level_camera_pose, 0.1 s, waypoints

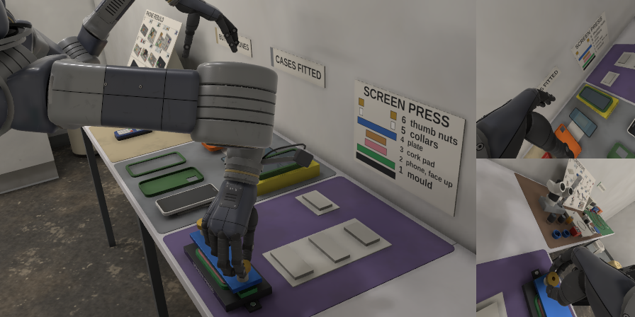R -41 536 691, 0 100 0, -43 0 -90, 23, tips 15 27 124, 24 66 126, 7 65 126, -10 40 66, -21 39 60. L -94 298 1210, 0 100 -1, -99 0 -14, 96, tips 15 12 123, 21 -106 124, 4 -106 125, -13 -107 122, -28 -104 102. Base. Camera 610, -4 44 90, 100 9 0
R490634423500600500457500410023t500500500i500500500m500500500r500500500l500500500 L476574553500600499401500486096t500500500i500500500m500500500r500500500l500500500 B500500500

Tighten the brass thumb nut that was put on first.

R490634423500600500423500436007t501512496i499494498m500495497r500500497l500500497 L477574552
